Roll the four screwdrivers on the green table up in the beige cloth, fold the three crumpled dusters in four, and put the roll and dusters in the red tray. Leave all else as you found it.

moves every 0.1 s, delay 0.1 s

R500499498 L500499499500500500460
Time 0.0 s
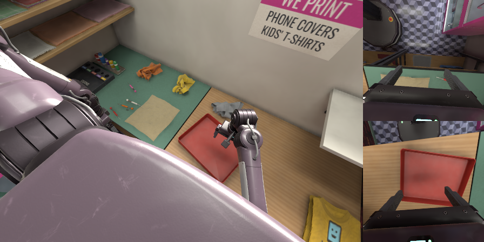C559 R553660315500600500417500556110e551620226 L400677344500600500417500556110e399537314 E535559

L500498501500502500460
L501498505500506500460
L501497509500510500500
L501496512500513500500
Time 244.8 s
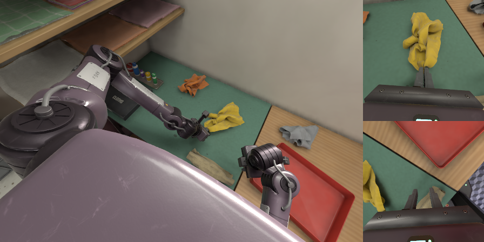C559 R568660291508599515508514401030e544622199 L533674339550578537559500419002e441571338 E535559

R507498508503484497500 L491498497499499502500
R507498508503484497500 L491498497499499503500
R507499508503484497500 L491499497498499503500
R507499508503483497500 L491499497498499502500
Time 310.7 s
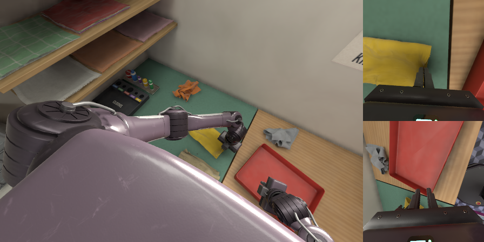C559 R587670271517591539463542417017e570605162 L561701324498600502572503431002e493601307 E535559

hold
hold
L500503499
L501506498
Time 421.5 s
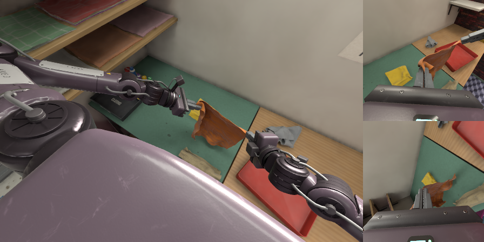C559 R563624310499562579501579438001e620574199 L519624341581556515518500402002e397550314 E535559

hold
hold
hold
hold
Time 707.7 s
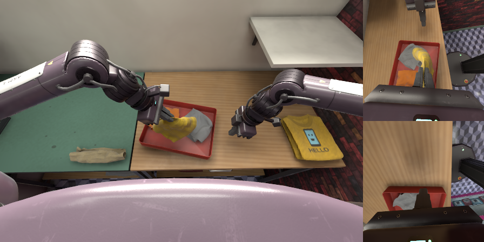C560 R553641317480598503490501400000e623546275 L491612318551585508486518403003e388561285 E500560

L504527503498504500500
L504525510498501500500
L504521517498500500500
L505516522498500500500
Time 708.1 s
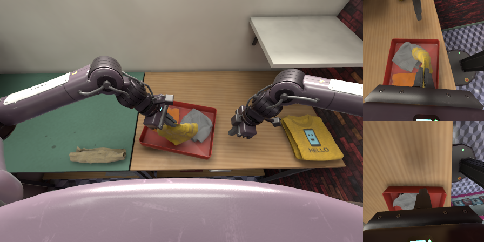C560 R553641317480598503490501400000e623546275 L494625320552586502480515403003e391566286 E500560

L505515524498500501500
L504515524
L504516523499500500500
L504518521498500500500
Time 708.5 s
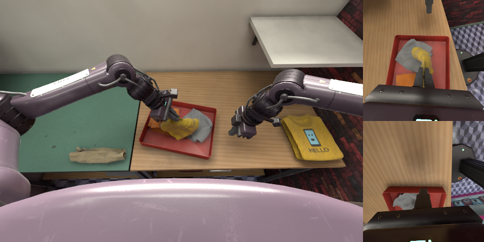C560 R553641317480598503490501400000e622546275 L496633331551586500480512403003e398569291 E500560

L504519520498500501500
L504519520498499501500
L504519520498499500500
L504520519498500500500
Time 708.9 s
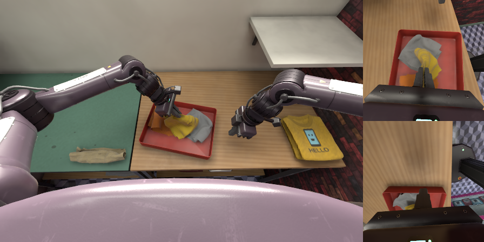C560 R553641317480598503490501400000e622546274 L498642341550586496480508402003e405571296 E500560

L503521519498500501500
L503521518498500501500
L504520519
L504520519499500500500
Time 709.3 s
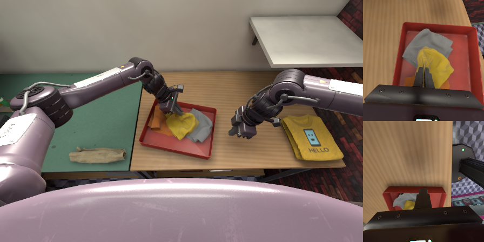C560 R553641317480598503490501400000e622546274 L500651350550586493480504402003e415573300 E500560

L503520519498500501500
L503520518498500501500
L503514513499500500500
L501508508499500500500
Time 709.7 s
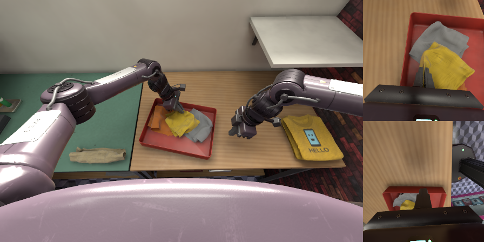C560 R553641317480598503490501400000e622546274 L502661358549586490480501402003e429574305 E500560

L499503503
hold
hold
hold
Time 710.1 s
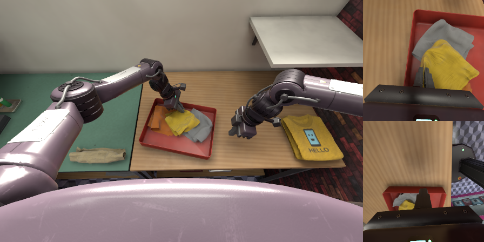C560 R552641317480598503490501400000e622546274 L502662360549587490480500402003e434574306 E500560

L499500498
hold
hold
L499499497
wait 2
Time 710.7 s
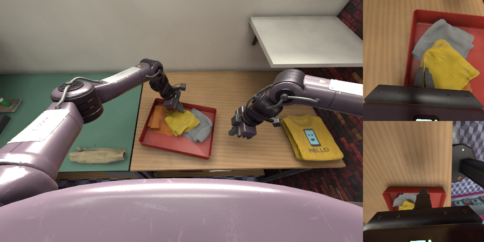C560 R552641317480598503490501400000e622546274 L502662360549587490480500402003e434574306 E500560

hold
L498500498500500500514
hold
L499499498
hold
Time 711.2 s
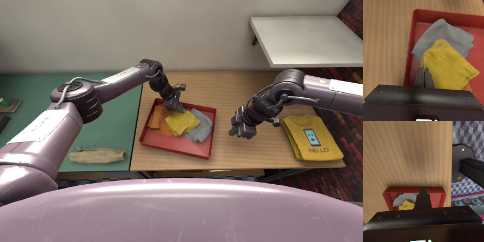C560 R552641317480598503490501400000e622546274 L502662360549587490480500402009e434574306 E500560

hold
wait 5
L499498499
hold
hold
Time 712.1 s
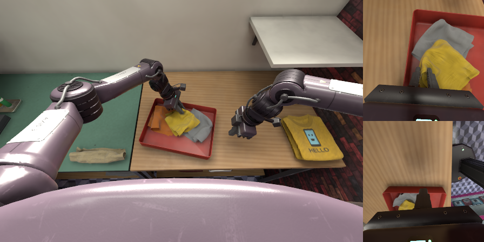C560 R553641317480598503490501400000e622546274 L502662360549587490480500402017e434574306 E500560

hold
L498494500
L496489503
L493484504
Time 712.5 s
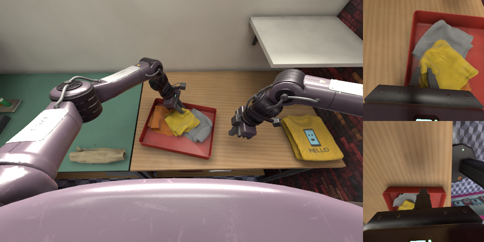C560 R553641317480598503490501400000e622546274 L502660361549587490480500402017e434574306 E500560

L491480504
L490478501
L490478499
L487479498
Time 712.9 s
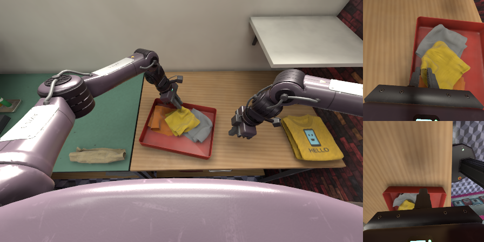C560 R552641317480598503490501400000e622546274 L498652362549587490480500402017e430570307 E500560

L487480498
L486481498e488486500
L485482498
L484482498
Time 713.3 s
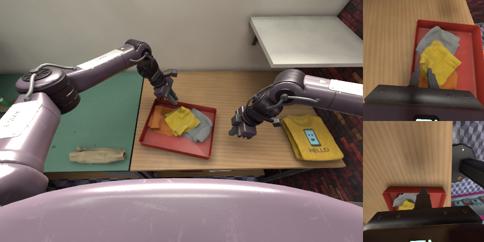C560 R553641317480598503490501400000e622546274 L492643362549587490480500402017e423565306 E500560

L485483497
L488487498e493489498
L492493498e497488500
L496496498e501494502
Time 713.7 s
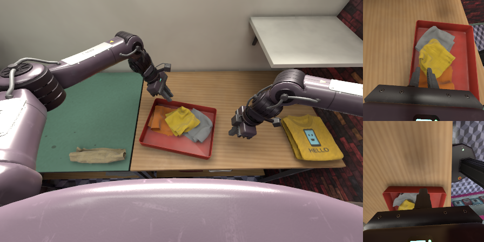C560 R553641317480598503490501400000e623546274 L487637362549587490480500402017e417561305 E500560

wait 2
L499500499
hold
L500500497500500500497
L502502493
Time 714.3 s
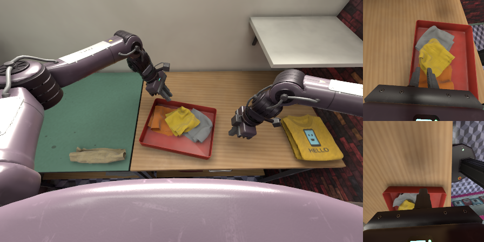C560 R553641317480598503490501400000e623546274 L486637362549587490480500402017e416559305 E500560

L503505488
L506509483500500500497
L508513480
L509516481500500500497
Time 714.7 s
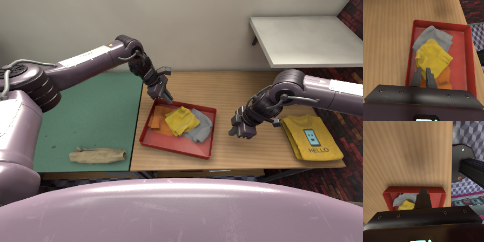C560 R553641317480598503490501400000e622546274 L488640357549587490480500402012e414561304 E500560

L509518485
L510520490501500500497
L511522494
L509523497
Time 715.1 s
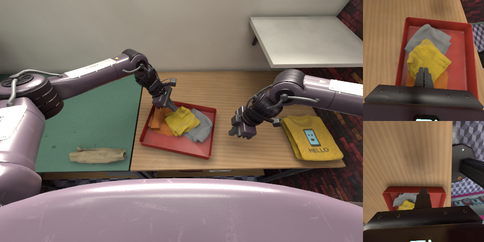C560 R553641317480598503490501400000e623546274 L493648351549587490480500402000e414566302 E500560

L508523498
L505517498
L503510498
L501504499
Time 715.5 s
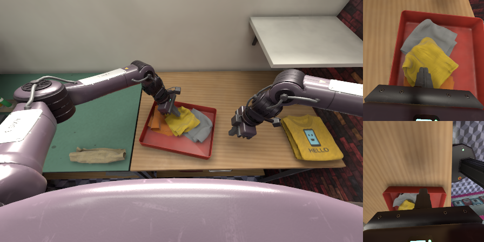C560 R553641317480598503490501400000e622546274 L497658351549587490479500402000e418571303 E500560

hold
hold
hold
L500501501
L501503503
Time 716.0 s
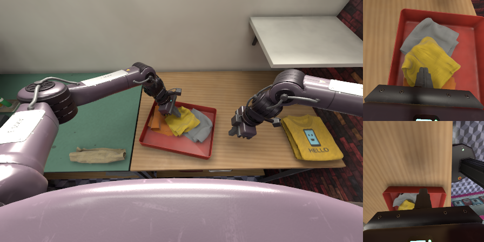C560 R553641317480598503490501400000e622546274 L497659351549587490480500402000e419571303 E500560

L502505505
L502506506
L502505507
L502504508
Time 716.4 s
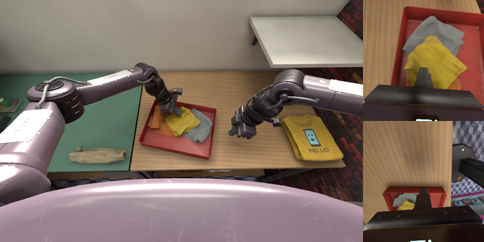C560 R553641317480598503490501400000e622546274 L498662354549587490480500402000e423572304 E500560

L503504509
L503504509
L502503509
L501502509
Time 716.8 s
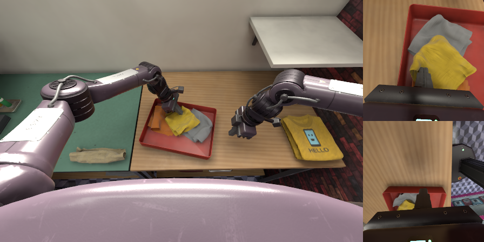C560 R553641317480598503490501400000e622546274 L500664358549587490480500402000e430572306 E500560

L501502509
L501501509
L501500507
L500499504
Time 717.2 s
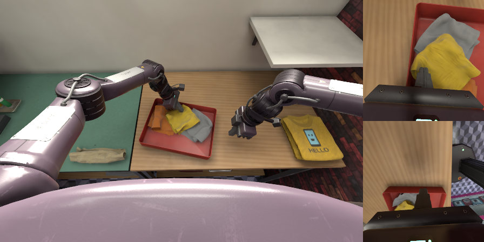C560 R553641317480598503490501400000e622546274 L501665363549587490479500402000e437572307 E500560

L499499501e508497502
hold
hold
hold
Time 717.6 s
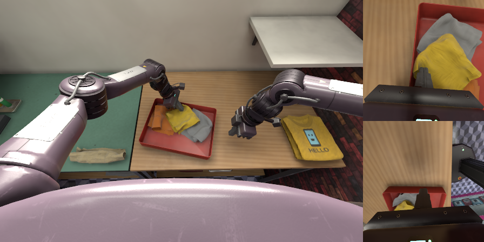C560 R552641317480598503490501400000e622546274 L501665364549587490479500402000e440571308 E500560

hold
L497492498
L495484498
L491476497
L488472497
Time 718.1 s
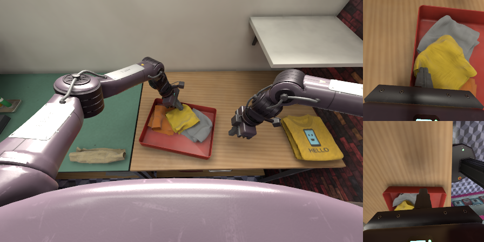C560 R552641317480598503490501400000e622546274 L500662364549587490480500402000e436569308 E500560

L485471496
L485472494
L483474493
L481475492499500499500
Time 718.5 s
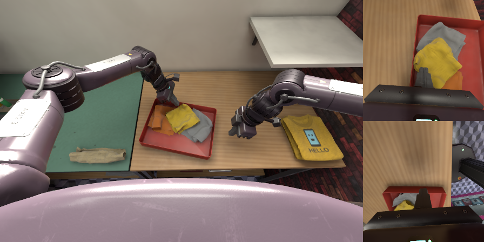C560 R553641317480598503490501400000e622546274 L494650363549587491480501402000e425563307 E500560

L479476491
L479478490
L484484492500500500500
L490491495
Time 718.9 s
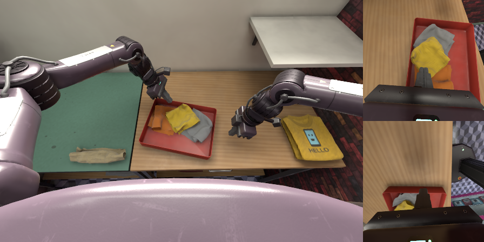C560 R553641317480598503490501400000e623546274 L486639360549586490480500402000e414558304 E500560

L495496497
hold
hold
hold
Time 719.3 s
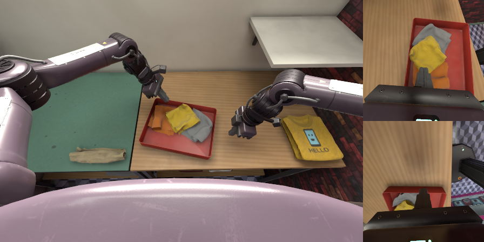C560 R553641317480598503490501400000e623546274 L483637359549587490480500402000e411557303 E500560

hold
B500507500
B500519500
B500532500
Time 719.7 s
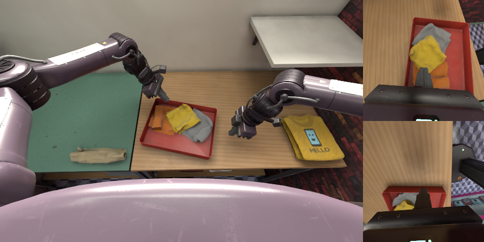C560 R552641317479598503490501400000e622546274 L482637359549587490480500402000e410557303 E500560

B500543500
B500552500
B500557500
B500558500
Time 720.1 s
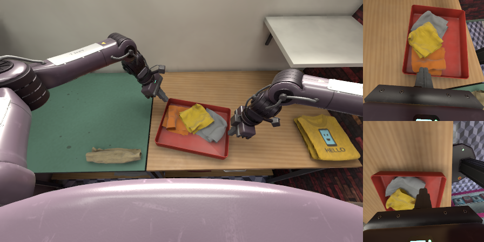C560 R552641317480598503491501400000e625546275 L482637359549587490480500402000e414557303 E500560

B500556500
B500552500
B500544500
B500534500
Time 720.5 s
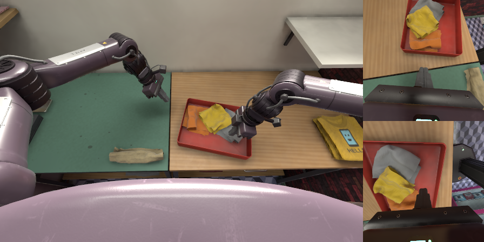C560 R553641317480598503490501400000e626546274 L483637359549586490480500402000e415557303 E500560

B500522500
B500509500
hold
hold
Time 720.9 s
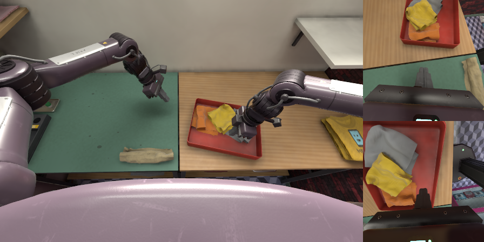C560 R554641317480598503490501400000e624546274 L484637359549586490480500402000e413557303 E500560

hold
hold
hold
hold
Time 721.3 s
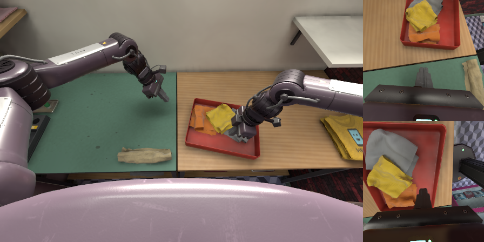C560 R552641317480598503490501400000e622546274 L483637359549587490480500402000e411557303 E500560

hold
hold
R493499498500500500540 L492499493500499501540
R483499497500499500540 L482499487500499502540
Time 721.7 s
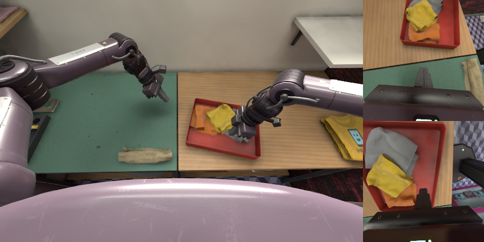C560 R552641317480598503490501400000e622546274 L483637358549587490480500402000e411557303 E500560

R474499496500499500540 L473500482501498503540
R468499496500499500540 L468501478501498504540
R466499495500498500540 L467502475501498504540
R466500494500498500540 L468502474501497504540
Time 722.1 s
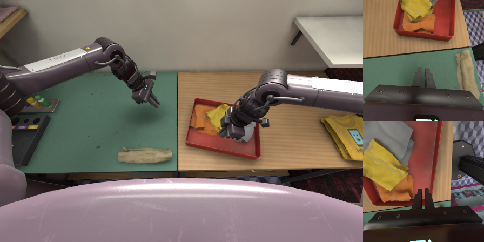C560 R541641316480598502492500400013e618547282 L471637350544589492483500401015e401556296 E500560

R466500494500499500540e478501526 L469502473500497505540
R466500493500499500540e476500526 L471503472500498505540
R465501492500498501540e474502524 L472504471500498505539
R464501492e473503523 L472505470500497505500
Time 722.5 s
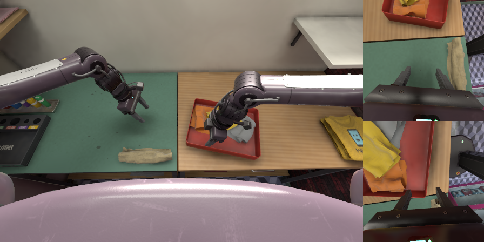C560 R525641313480598501495500400071e608547293 L457639338538592495487500401072e389555286 E500560

R464500493500499500500 L473505470501497505500
R463501492500498500500 L475506468501497505500
R463503491500498499500 L477507467500497506500
R464506490500498498500 L479509468500497507500
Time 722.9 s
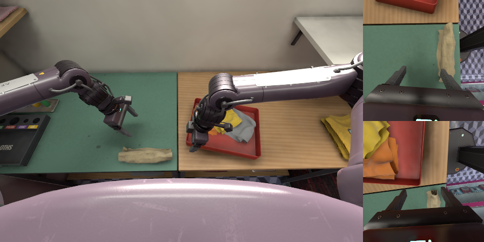C560 R509642310480598500497500400089e595549303 L446641325531595498492500400090e380554273 E500560

R465510491500499498500 L482512469500497507500
R466514491501499498500 L484515469500496507500
R468518490501498498500e456509510 L485517469500496507500
R470518491500498498500e460509507 L487517470500497507500
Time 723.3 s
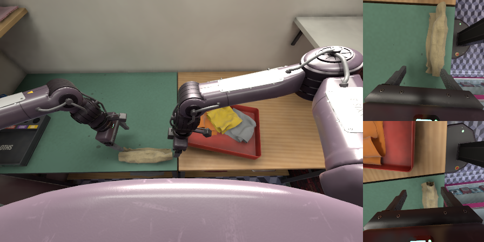C560 R493647306483599500499500400089e576553310 L438648311521598499498500400090e375554263 E500560

R478513493500499498500e470511503 L492512478500498505500
R488508495e483507501 L496507486500499503500
R496503497e492503500 L499503493
L502500497500500501500
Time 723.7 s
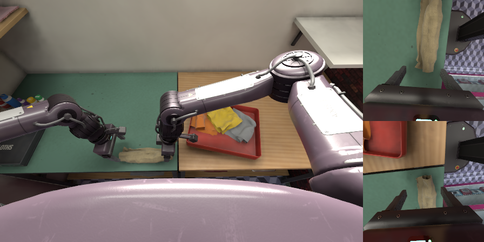C560 R485653303486599500501500400089e563557312 L434653303514599500500500400090e374555258 E500560

hold
hold
hold
L500500499
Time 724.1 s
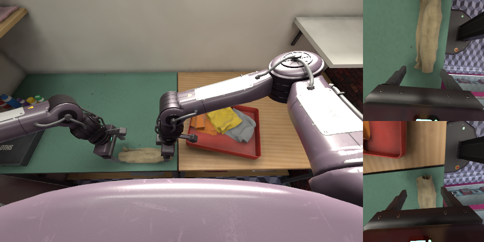C560 R484653303486599500501500400089e562557312 L434653303514599500500500400090e374555258 E500560

R501501499 L500501499
R502505497 L501504498
R502509496 L501508496500500501500
R502511495 L501512496
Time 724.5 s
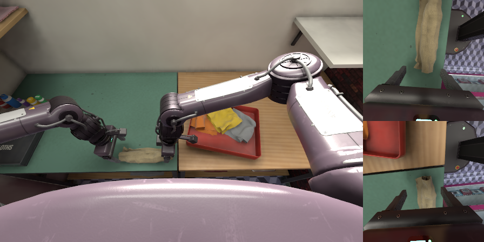C560 R485655303486599500501500400089e563558312 L434655302514599500500500400090e374555258 E500560

R503513494 L501513496501500502500
R503514495 L500514496
R502514496 L501514496500500501500
R501514497 L501514496
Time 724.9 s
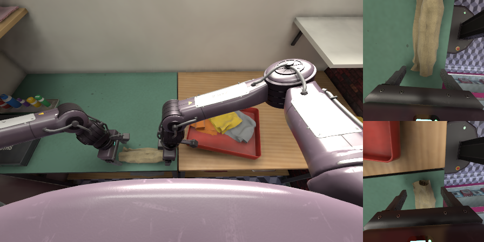C560 R485661301486599500501500400089e562562311 L434661301511599500500500400090e375557260 E500560

R501515497 L501514497500500501500
R501515497 L501514497
R501512499 L501512498
R501508499 L501508498
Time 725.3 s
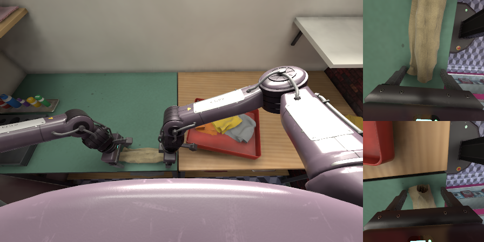C560 R485667300486599500501500400089e561566310 L434668300510599500500500400090e376560262 E500560

R501504499 L501503498
L500500499
R501500499
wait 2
R501500499500500500497 L500500499500499500497
hold
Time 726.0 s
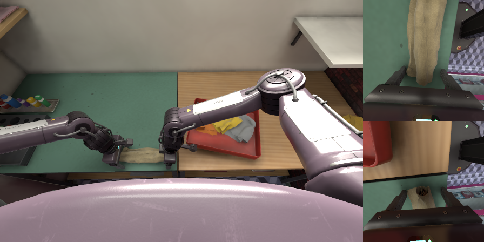C560 R485669300486599500501500400089e561567310 L434669300510599500500500400090e376560262 E500560

L500500499500500500500
L500500499500500500497
hold
R501500499500500500497 L501500500500500500497
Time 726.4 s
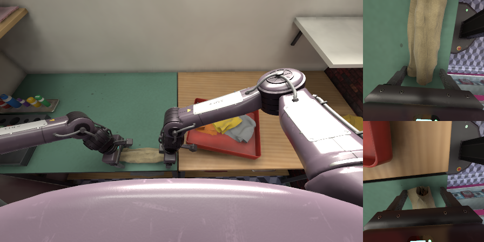C560 R485669300486599500501500400086e561567310 L434669300511599500501500400085e376560262 E500560

hold
R501500499500500500497 L501500499500500500497
hold
R501500499500500500497 L501500499500500500497
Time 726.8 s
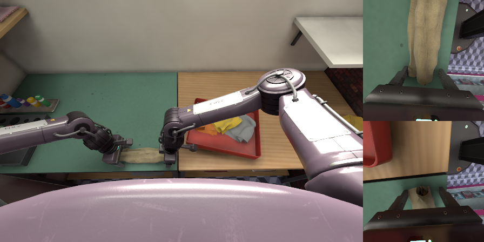C560 R485669300486599500501500400081e561567310 L434669300511599500501500400079e376560262 E500560

hold
R501500499500500500497 L501500499500500500497
hold
R501500499500500500497 L501500499500500500497
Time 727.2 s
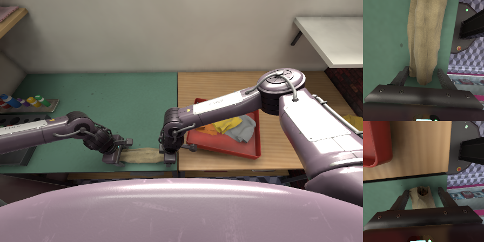C560 R485669300486599500501500400075e561567310 L434669300511599500501500400073e376560262 E500560

hold
R500500499500500500497 L501500500500500500497
hold
R500500499500500500497 L501500499500500500497
